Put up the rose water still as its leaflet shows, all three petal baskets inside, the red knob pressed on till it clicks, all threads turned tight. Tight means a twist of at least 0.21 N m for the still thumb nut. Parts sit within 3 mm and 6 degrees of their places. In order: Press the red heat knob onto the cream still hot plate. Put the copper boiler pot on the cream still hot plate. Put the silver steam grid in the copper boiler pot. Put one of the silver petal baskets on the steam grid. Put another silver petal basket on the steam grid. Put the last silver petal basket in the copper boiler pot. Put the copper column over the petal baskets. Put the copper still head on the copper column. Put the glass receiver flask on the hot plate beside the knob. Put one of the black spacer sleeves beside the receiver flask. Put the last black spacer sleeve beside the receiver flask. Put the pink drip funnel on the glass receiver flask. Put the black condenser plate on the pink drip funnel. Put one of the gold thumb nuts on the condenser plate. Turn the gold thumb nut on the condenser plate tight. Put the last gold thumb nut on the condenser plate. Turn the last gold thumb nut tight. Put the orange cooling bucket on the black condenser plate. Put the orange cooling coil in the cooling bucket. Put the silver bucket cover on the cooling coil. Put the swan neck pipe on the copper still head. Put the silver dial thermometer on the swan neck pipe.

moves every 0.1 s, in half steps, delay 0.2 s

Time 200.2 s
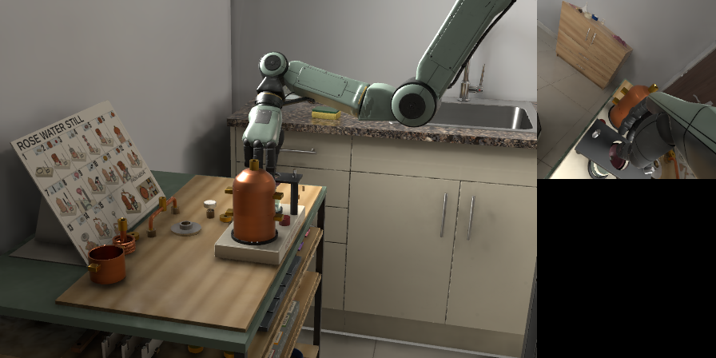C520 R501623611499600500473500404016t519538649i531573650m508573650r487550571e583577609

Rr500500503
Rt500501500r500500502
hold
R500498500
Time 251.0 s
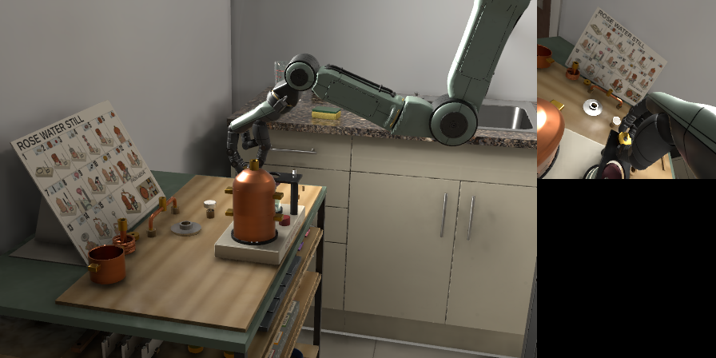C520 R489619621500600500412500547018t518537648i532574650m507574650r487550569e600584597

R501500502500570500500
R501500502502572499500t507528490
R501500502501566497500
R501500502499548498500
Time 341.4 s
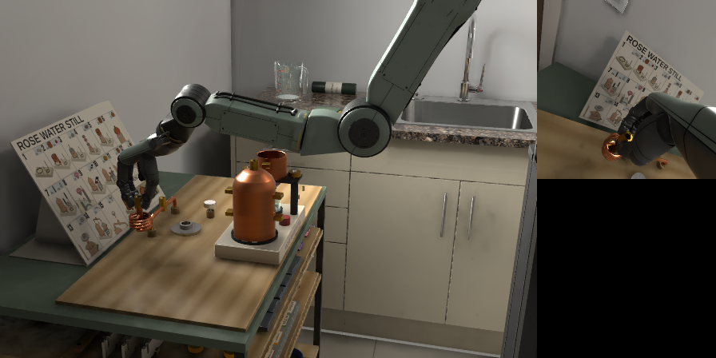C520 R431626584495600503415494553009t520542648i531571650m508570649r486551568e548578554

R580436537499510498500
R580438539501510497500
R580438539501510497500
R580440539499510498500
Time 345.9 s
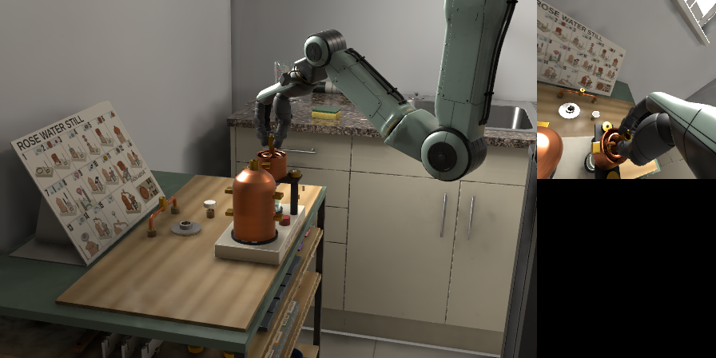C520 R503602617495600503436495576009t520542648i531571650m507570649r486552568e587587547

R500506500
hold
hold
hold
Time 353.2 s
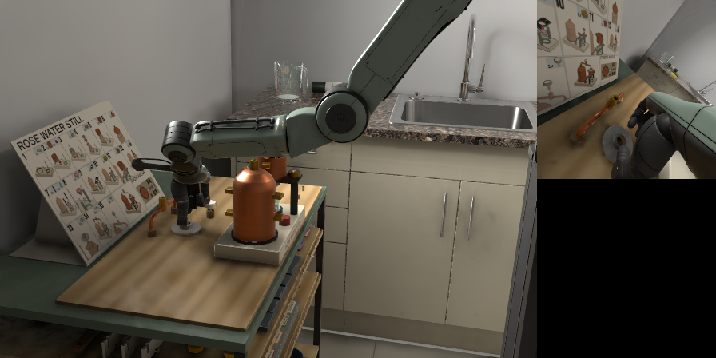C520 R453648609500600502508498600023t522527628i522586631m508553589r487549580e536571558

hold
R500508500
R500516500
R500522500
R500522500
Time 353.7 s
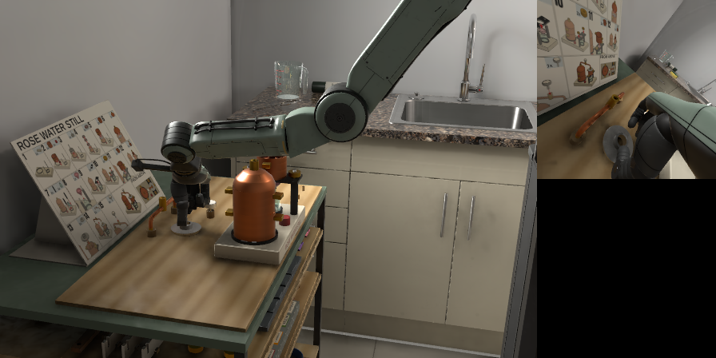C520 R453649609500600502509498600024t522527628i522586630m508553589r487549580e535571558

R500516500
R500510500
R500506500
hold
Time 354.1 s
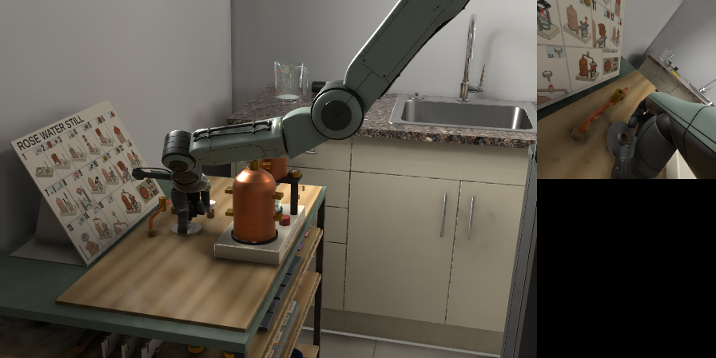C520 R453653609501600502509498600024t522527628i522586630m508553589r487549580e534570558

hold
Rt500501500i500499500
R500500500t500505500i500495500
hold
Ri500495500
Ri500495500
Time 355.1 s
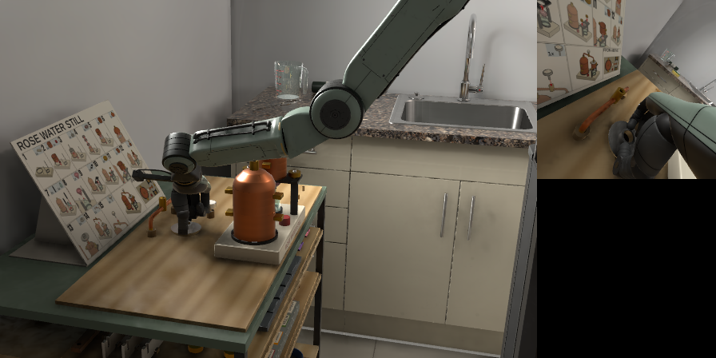C520 R453654609500600502509498600015t522532628i523579630m508553589r487549580e534569558

Rt501503499i501498499m500500499r500500499
Rt501508498i501496498m500500496r500500496
Rt501509497i501493497
Rm500500496r500500496
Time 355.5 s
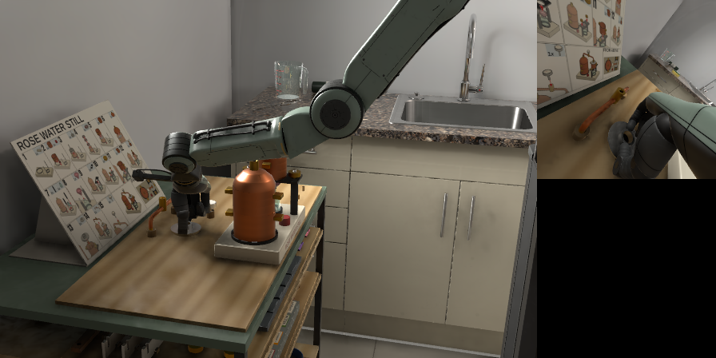C520 R453654609500600502509498600014t522531629i523577630m508553589r487549580e534569558

Rt500509498i501491497m500500496r500500497
Rr500500497
Rm501500496r500500497
Rt501508497m501500496r500501497
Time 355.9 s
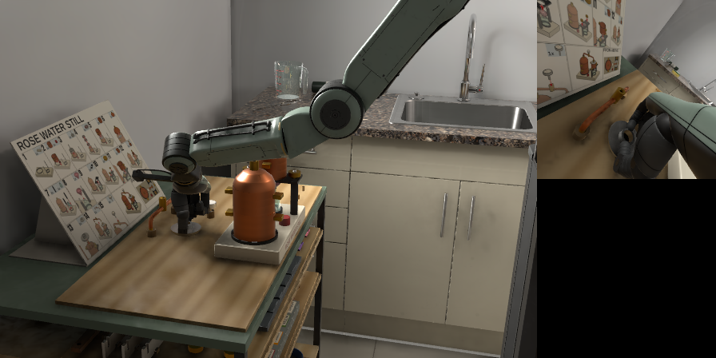C520 R453654609500600502509498600011t522534628i523577630m508553583r487549574e534569558

R500498500
R502486499500498500500i502491496m500500497r500501497
R503472501m500501497r500501497
R510454503500494500500
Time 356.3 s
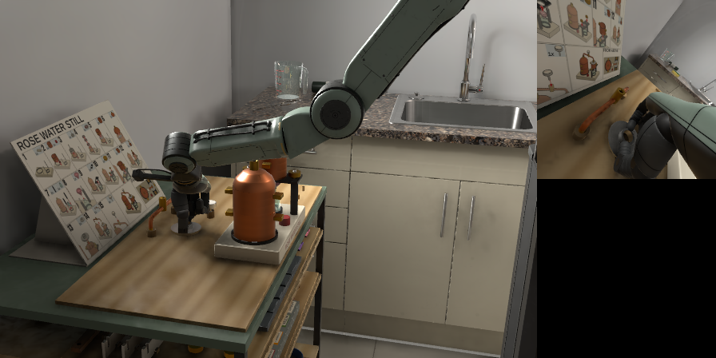C520 R453654609500600502509498600011t523534629i523577631m509553579r487550571e534570558

R521440504500492500500
R530436505500488500500r500501499
R535434507500484500500
R538432508500484500500
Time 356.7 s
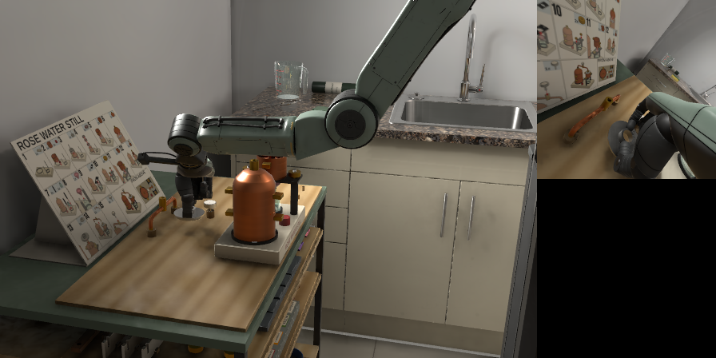C520 R455645609500600502505498600012t523534629i524577631m509554576r486551568e541574557

R542428509499482498500
R547426509499478498500
R553424513500476500500
R559420513500474500500
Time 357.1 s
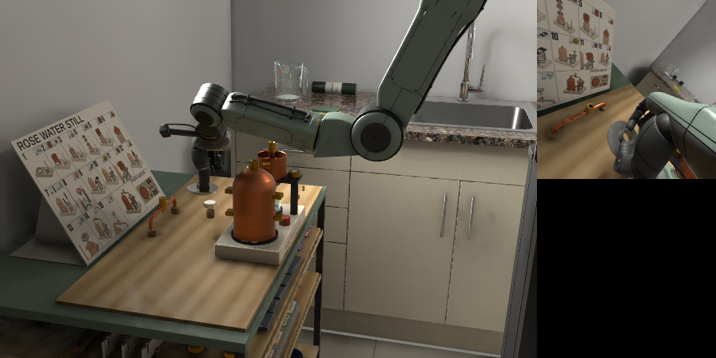C520 R465627611500600502490498599012t523534629i524577631m509554576r486551568e553580556

R564416513499472498500
R568418513499470498500
R571420516500468500500
R576424517500466500500
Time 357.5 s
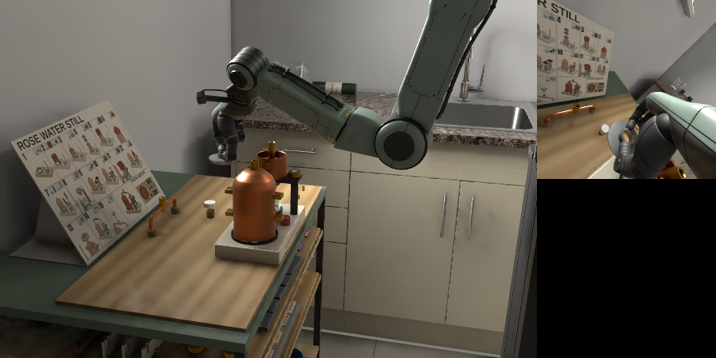C520 R476612613499600502472498596012t523534629i524577631m509554576r486551568e565584555

R578434516501466497500
R572452514501468497500
R559480513500474500500
R545512510499480498500
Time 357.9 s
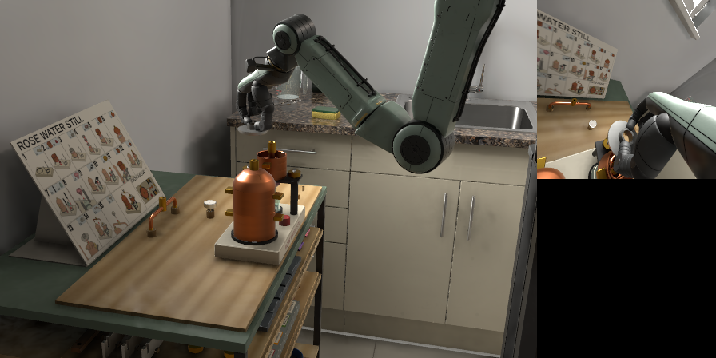C520 R495594617498600503446497584012t523534629i524577631m509554576r486551568e575586554

R526530507499488498500
R510530503
R503522501
R500514500
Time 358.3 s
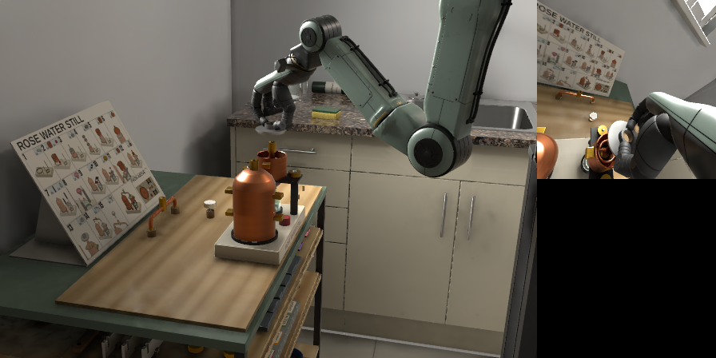C520 R503597618499600502436498577012t523534629i524577631m509554576r486551568e582587551

R500508500500500500500
R500506500
hold
hold
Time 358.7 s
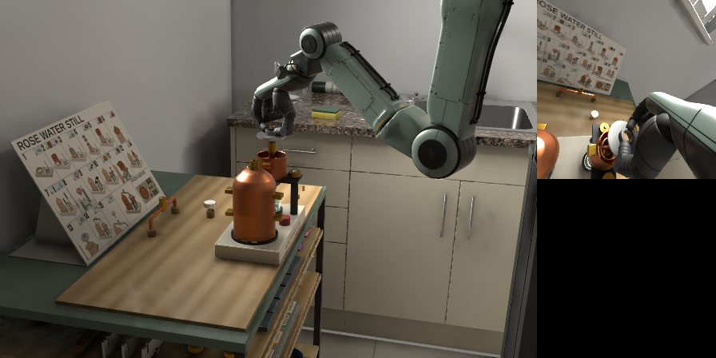C520 R503599618499600502436498577012t523534629i524577631m509554576r486551568e584587550

hold
R500502500
R502506499502500499500
R502510499
R502510499503500501500
R500508500
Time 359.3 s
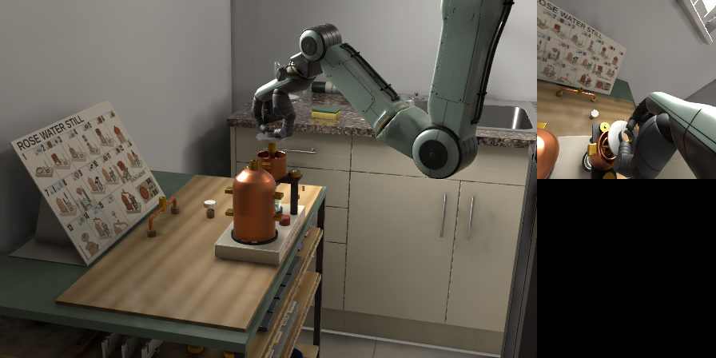C520 R503600618499600502436498577012t523534629i524577631m509554576r486552568e584587550

R500508500
R500508500
R500508500
R500506500
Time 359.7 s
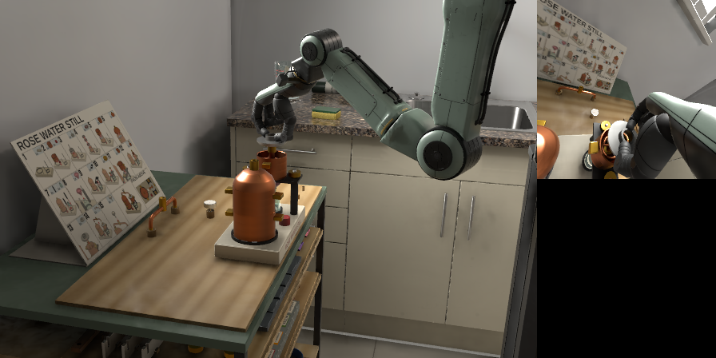C520 R503603618499600503436497577012t523534629i524577631m509554576r486551568e586587548

R500508500
R502510499
R502510499
R500510500
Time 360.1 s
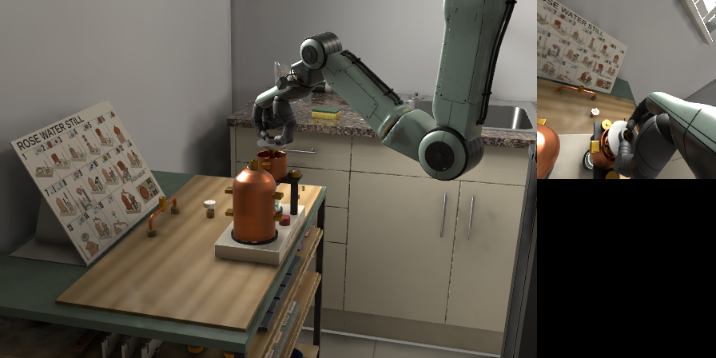C520 R503604619498600503436496577012t523534629i524577631m509554576r486551568e586587548

R500510500
R499510498
R500510500
R500510500
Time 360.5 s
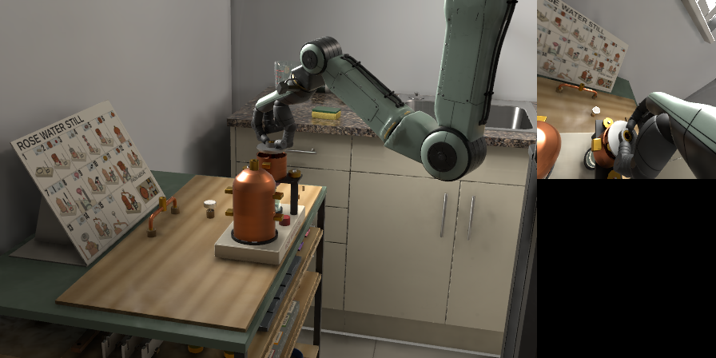C520 R504607618499600503436497577012t523534629i524577631m509554576r486551568e587587547

R500510500
R500510500
R500510500
R500508500
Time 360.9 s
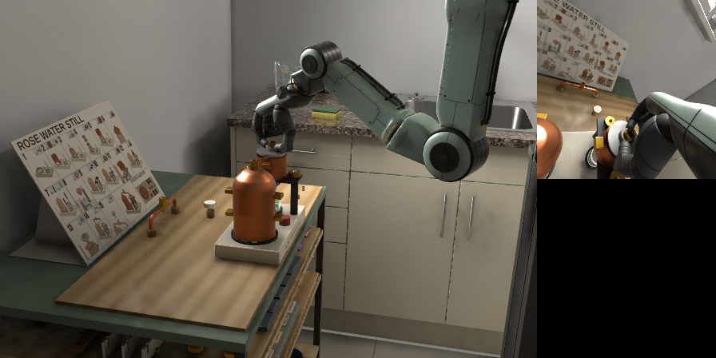C520 R503609618499600503436497577012t523534629i524577631m509554576r486551568e588587546

hold
hold
Rt500506498i501492496
Rt500502499i500497499
Rt500499500i500501500
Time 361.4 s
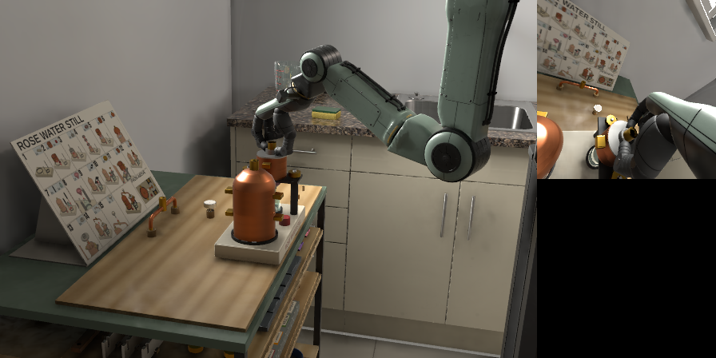C520 R503611618498600503436496577012t523534629i524577631m509554576r486551568e589587546

hold
Rt500499500
Rt500499500i500501500
Rt500497500i500502500
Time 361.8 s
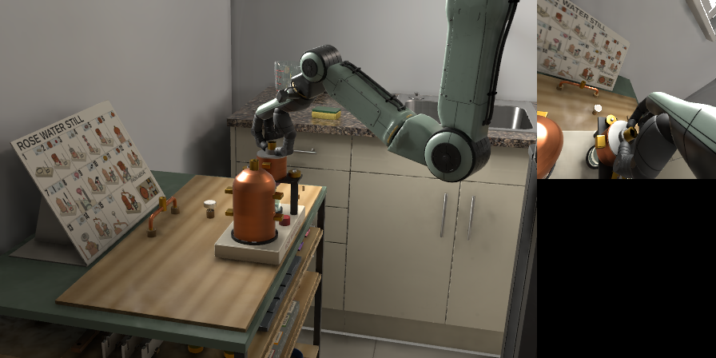C520 R503611618498600503436496577014t523533629i524579631m509554576r486551568e589587546

Rt500492502i499507500m500499503r500499503
Rt500492501i499507499m500499507r500499506
Rt500495500i499506499r500499506
Rt499497499i499501499m499500507r500499507
R500496500m499500507r500499506
R500492500t499500500i500498501r500498505
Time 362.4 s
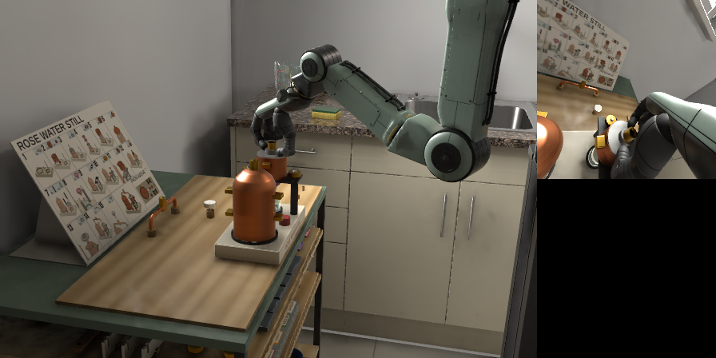C520 R503611618499600503436496577024t523526629i523586630m509553582r487550573e589587546

R500492500t500502500r500499503
Rt500503500
Rm500500501
hold
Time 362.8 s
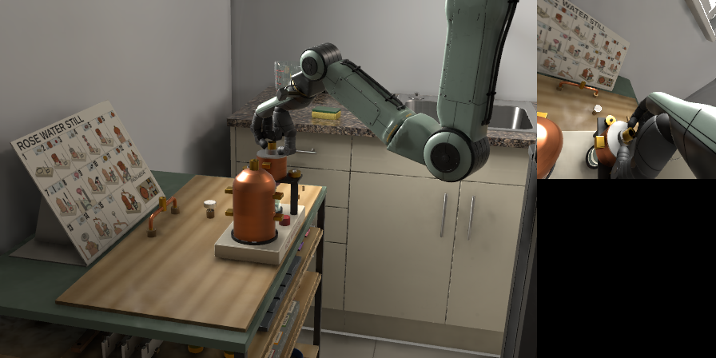C520 R504610618499600503436497577024t522526629i522585631m508553589r487548579e588587546

hold
R500492500
R500480500
R500466500
R500458500
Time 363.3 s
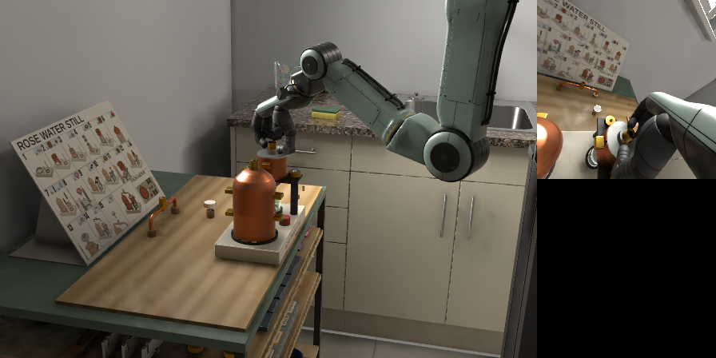C520 R504609618498600503436496577021t522528628i523584631m508553590r487549580e588587546

R500458500
R500464500
R498474501
R500484500
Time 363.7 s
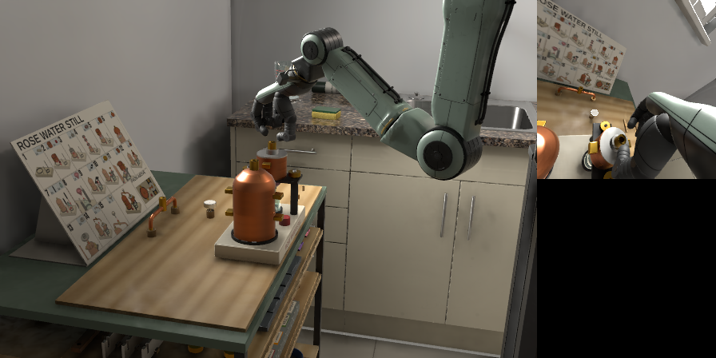C520 R504602618498600504436496577021t522528628i523584631m508553590r487549580e585587549

R500490500
R500496500
hold
hold
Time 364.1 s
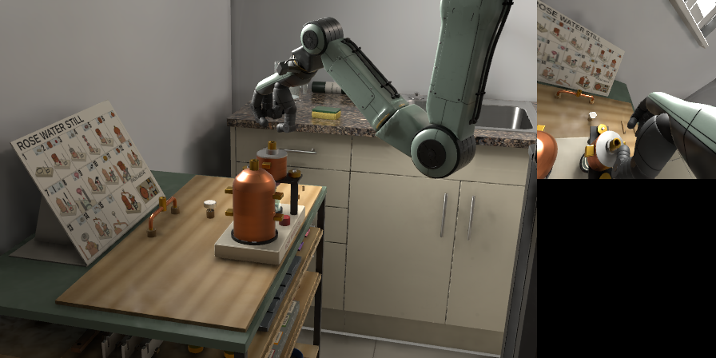C520 R503596618498600503436496577021t522528628i523584631m508553590r487549580e583587550

Rt500500501i500501501
Rt501495509i500508510m500501511
Rt501481518i501523518m499514537
Rt499468518i503534516m499547555
Rt500465510i505527508m501563546
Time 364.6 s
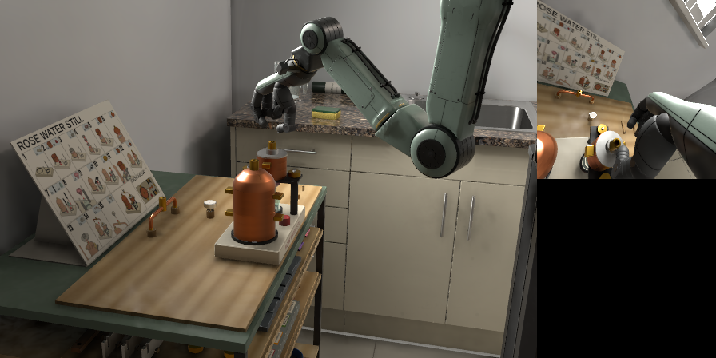C520 R503596618498600503436496577026t522525634i522590637m508552596r487549580e583587550

Rt498477502i506517501m502558524
Rt498490499i506507499m502534505
Rt497497499
hold
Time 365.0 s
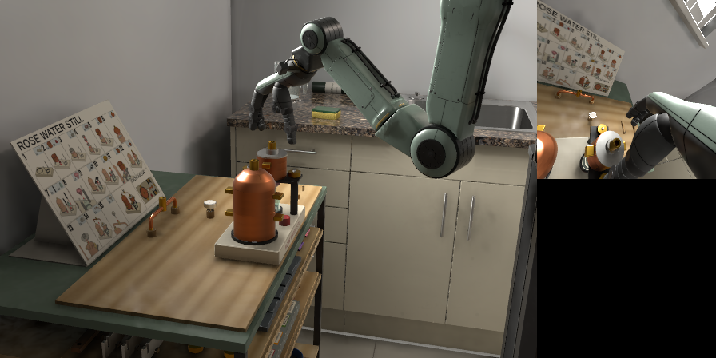C520 R503596618499600503436496577112t522489648i528624649m508617650r487549580e583587550

Rt499499500m500502500
hold
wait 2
R493488499500498500500t500508501i500500499m500496500
R480480499500494500500t500511501i500496499m500493500
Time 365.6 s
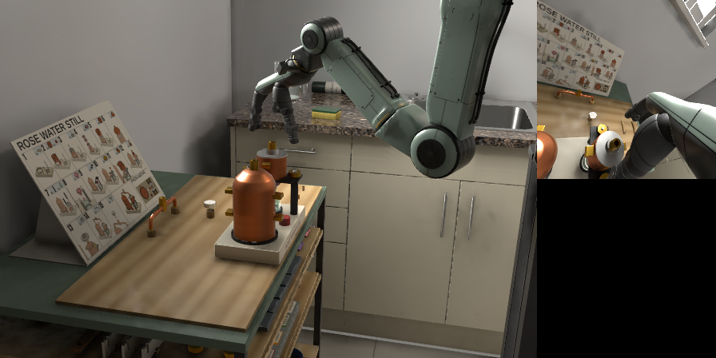C520 R503596618498600503436496577115t519487647i530620651m509626650r487549580e583587550

R457488500500486500500t500513501i500494499m500490500
R434506501500480500500t500511500i500494498m500489500
R415524502501474502500t500511500i501494499m500489500
R403536500501470502500t500511500i500492500m500489500
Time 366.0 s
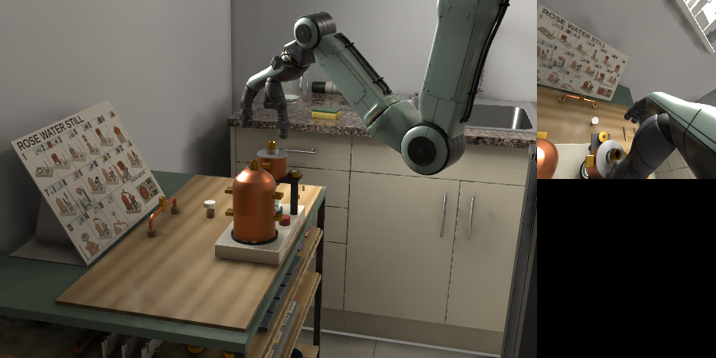C520 R497594618498600503430496572097t519499649i530614650m508617650r487549580e579586553

R400544499501470502500t500512500i500490500m500489500
R403550500502470504500t500512500i500489500m500489500
R406556502500470504500t500510500i500489500m500489500
R407558499500472504500t500509500i500489500m500489500
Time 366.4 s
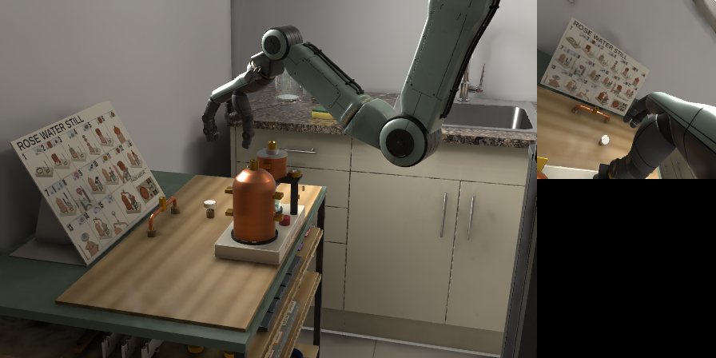C520 R476602619498600503416496554071t519513649i530604650m508604650r487549580e569584559

R408558501500472504500t500508500i500489500m500489500
R410560502501472502500t500508500i500489500m500489500
R418558501502476504500t500499500i500497500m500497500
R428554499500478504500t500503499i500498499m500497499r500500499
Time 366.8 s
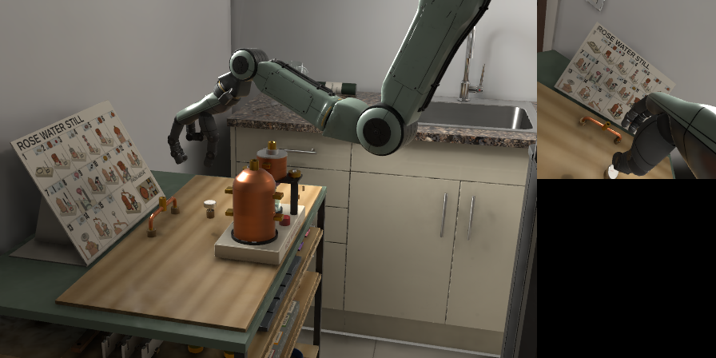C520 R455615619496600502406496535047t519524649i531590650m508590650r487549580e559580565

R444548499500482504500t500499500i500499500m500498500r500500501
R460540501502488504500t500504500i500495500m500495500r500500501
R475530502501492502500t500503500i500497500r500500501
R487520499t500501500i500499500m500499500
